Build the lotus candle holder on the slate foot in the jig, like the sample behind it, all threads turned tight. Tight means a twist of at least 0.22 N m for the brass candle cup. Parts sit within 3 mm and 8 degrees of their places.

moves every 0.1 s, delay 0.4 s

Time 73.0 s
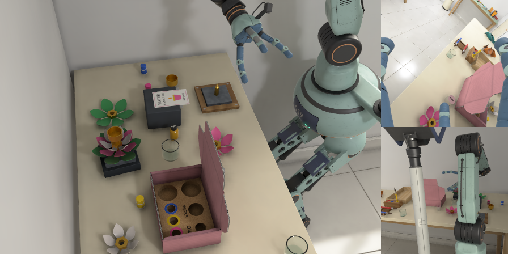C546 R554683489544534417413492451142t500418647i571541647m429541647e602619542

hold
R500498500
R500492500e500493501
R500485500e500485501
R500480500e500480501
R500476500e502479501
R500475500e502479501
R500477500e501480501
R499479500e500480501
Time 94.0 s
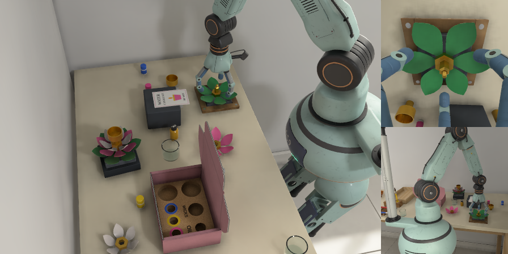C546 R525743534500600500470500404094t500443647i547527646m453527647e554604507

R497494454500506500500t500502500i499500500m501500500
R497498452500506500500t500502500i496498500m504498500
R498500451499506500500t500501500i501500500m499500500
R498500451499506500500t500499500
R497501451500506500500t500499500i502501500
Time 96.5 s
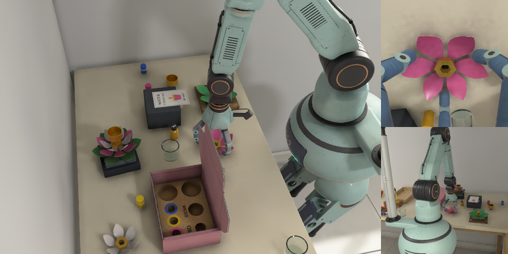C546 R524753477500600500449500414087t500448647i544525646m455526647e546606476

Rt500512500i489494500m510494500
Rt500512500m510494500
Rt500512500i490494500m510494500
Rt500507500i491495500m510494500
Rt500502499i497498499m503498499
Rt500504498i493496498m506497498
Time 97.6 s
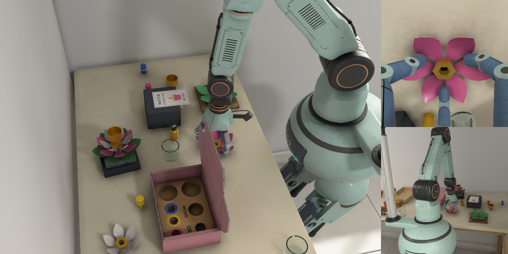C546 R524754477500600500449500414061t500462646i534519646m466519647e544607476

R500471504500502500500
R501464510500503500500
R501464522500505500500
R502471533500506499500
R502481542500507499500
R502490547500507500500
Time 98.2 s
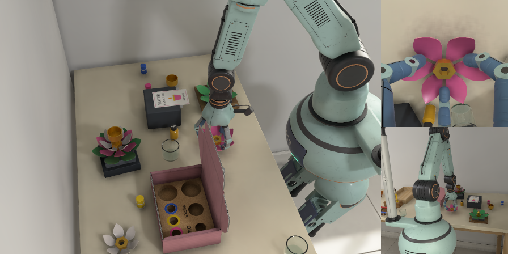C546 R524747477500600500448500414061t500462646i533519646m466519647e551602477

R502497549501507500500
R502500550501507500500
R502500550501508500500
R503501550501507500500
R503502549501507500500
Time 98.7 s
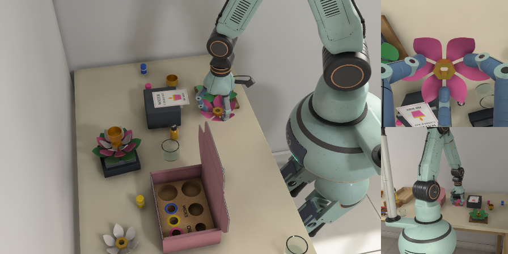C546 R524733496500600499439499421061t500462646i533519646m466519647e564594485

R502505545500506499500
R501509535
R501512523501501500500
R501513510
R500512502
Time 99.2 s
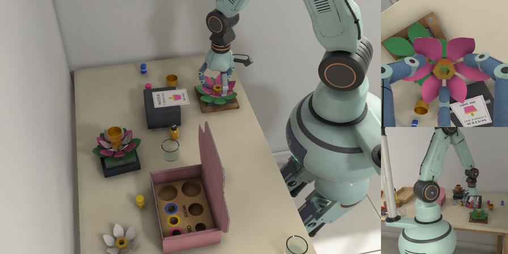C546 R526733523499600500429499430061t500462646i533519646m466519647e562596497

R500508500
hold
hold
hold
R500500499500501500500
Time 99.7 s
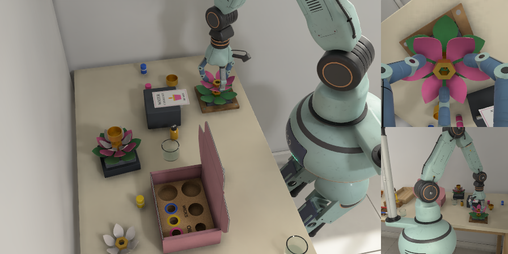C546 R526739534500600500427500432061t500462646i533519646m466519647e557601505

R499501498
R499502498
R499502499
R500503500
R500504500
R500504500
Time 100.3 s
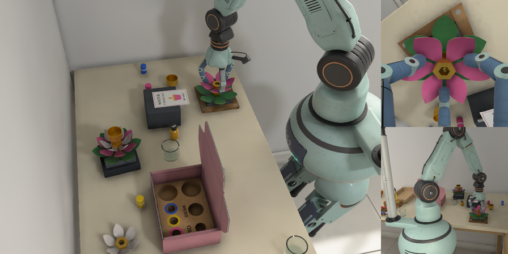C546 R526740534500600500426500433061t500462646i533519646m466519647e557601505

R500504500
R500505500
R500505500
R500504500
R500504500
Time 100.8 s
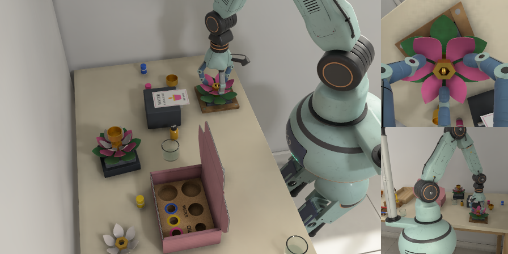C546 R526742533500600500426500433060t500462646i533519646m466519646e555603506

R500504500
R500505500
R500504500t500503500i495498499m505498499
Rt500497500i501501500m499501500
Rt500490500i508505500m492505500
